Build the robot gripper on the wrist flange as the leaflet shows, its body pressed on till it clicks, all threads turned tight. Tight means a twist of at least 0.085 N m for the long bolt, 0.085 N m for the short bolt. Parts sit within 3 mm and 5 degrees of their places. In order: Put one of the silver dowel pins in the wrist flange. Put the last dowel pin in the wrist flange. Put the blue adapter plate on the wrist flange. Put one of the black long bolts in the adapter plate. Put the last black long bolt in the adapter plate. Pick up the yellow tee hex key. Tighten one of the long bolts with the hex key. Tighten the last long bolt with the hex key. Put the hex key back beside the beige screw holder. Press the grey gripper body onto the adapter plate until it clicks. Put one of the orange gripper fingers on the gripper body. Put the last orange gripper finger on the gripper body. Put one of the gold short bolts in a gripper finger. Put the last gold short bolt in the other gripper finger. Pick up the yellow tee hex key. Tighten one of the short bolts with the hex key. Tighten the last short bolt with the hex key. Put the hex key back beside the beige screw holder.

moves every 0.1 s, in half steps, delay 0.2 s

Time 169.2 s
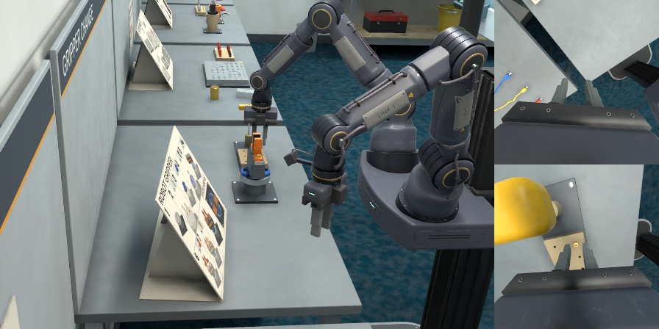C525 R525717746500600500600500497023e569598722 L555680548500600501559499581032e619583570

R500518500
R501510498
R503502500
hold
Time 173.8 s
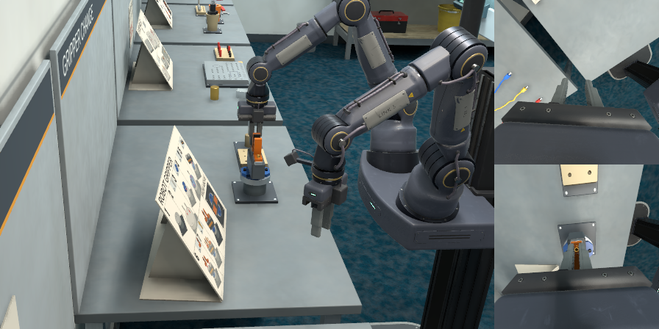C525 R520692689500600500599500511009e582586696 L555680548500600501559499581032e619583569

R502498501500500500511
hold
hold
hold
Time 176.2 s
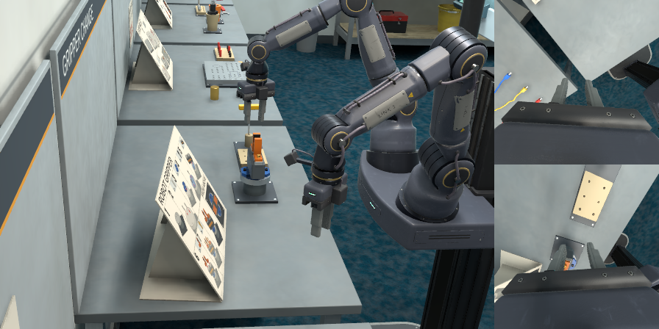C525 R519682713500600499583501556040e587584712 L555680548500600501559499581032e619583570

R498494604502438501500
R498494604502436501500
R498492604500436500500
R498494601500438500500
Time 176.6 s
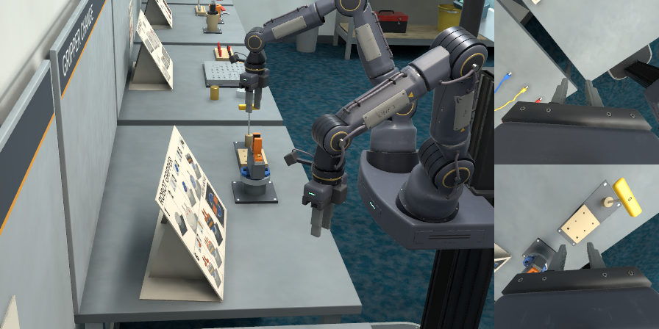C525 R518681735500600499548500588040e587586722 L555680548500600501559499581032e619583570

R498502598502442501500
R498510582502448501500
R500518550502468501500
R500524521500486500500
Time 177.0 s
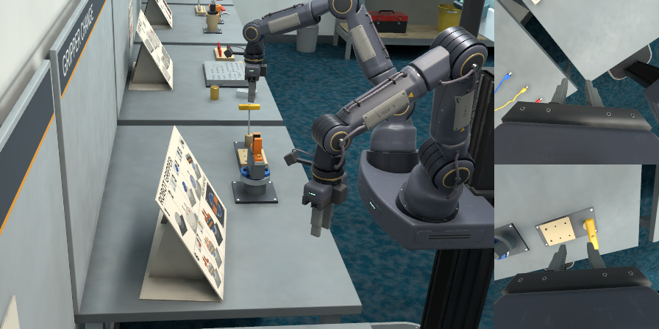C525 R517680757500600499504501600040e584591731 L555680548500600501559499581032e619583570

R502516504
hold
R503498500502500501500
hold
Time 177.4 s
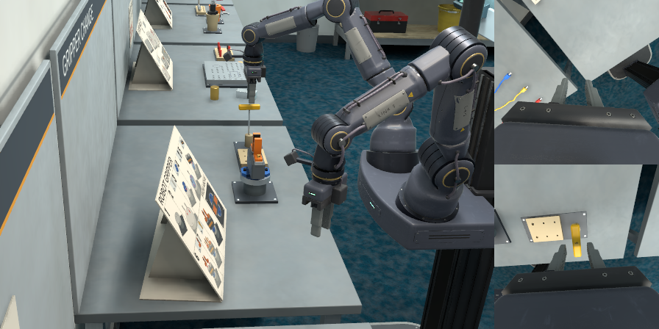C525 R517685764500600499489501599040e581594734 L555680548500600501559499581032e619583570

hold
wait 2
R503498497
hold
R501498498
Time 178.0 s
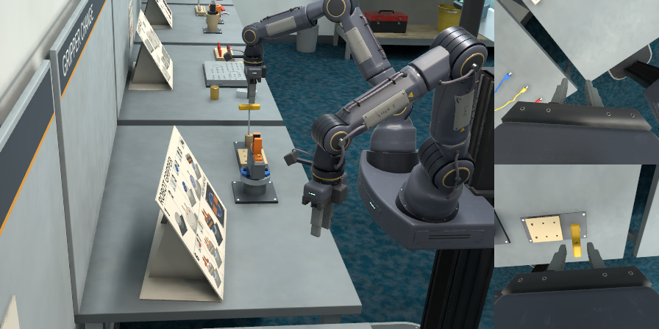C525 R517685764500600500489500599040e582593734 L555680548500600501559499581032e619583570

hold
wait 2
R497518500498500499500
R494540500
R497554500500500497500
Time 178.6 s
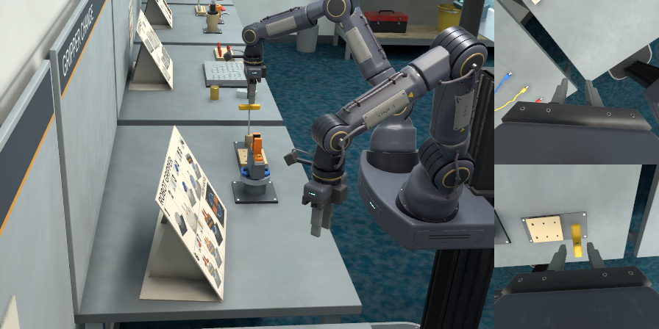C525 R517685764500600500489500599040e582593734 L555680548500600501559499581032e619583570

R504556501500500497500
R506546500500500497500
R504532498
R503514500
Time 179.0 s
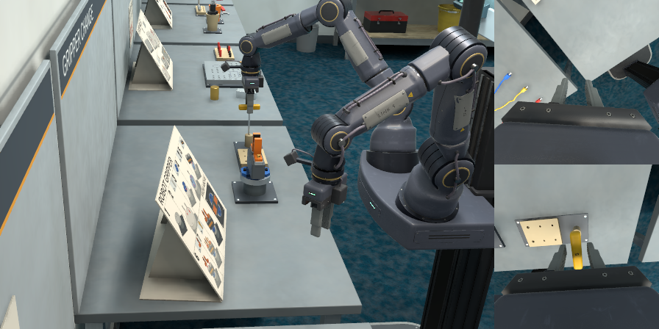C525 R516695764502600499489501599040e577598735 L555680548500600501559499581032e619583570

R503504500
hold
R503498500500500500460
hold
hold
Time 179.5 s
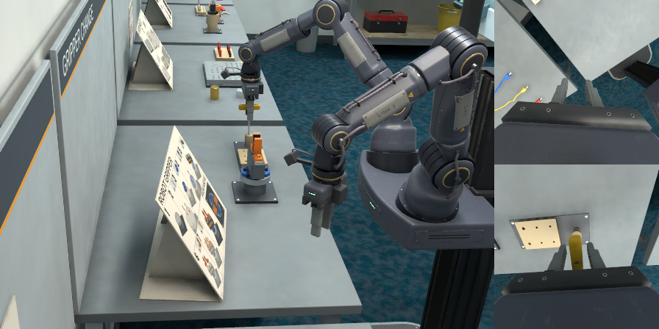C525 R516700764503600499489501599040e575599736 L555680548500600501559499581032e619583570

hold
hold
hold
hold
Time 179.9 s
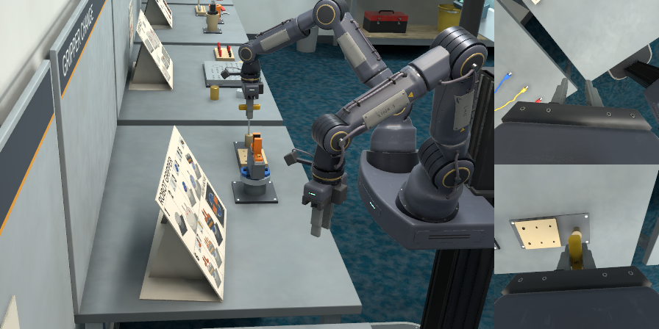C525 R516699764503600499489501599017e575599736 L555680548500600501559499581032e619583570

hold
R500478500
R500454500
R503426500
R502408494499496502500
R503410469499474502500
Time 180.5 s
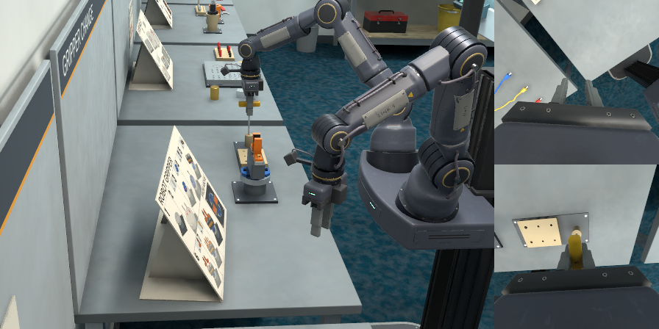C525 R516695764503600499489502599017e576598735 L555680548500600501559499581032e619583570

R506422440500450500500
R506438416500430500500
R508454404499420502500
R509462397497416500500
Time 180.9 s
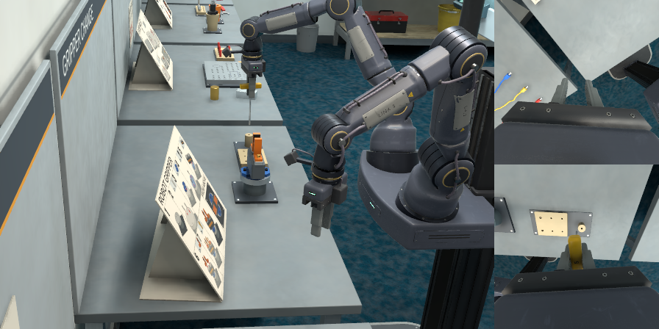C525 R516677757502600499470502595017e584591732 L555680548500600501559499581032e619583570

R509462397497414500500
R507462399499414502500
R507460396499414502500
R507460399499416502500
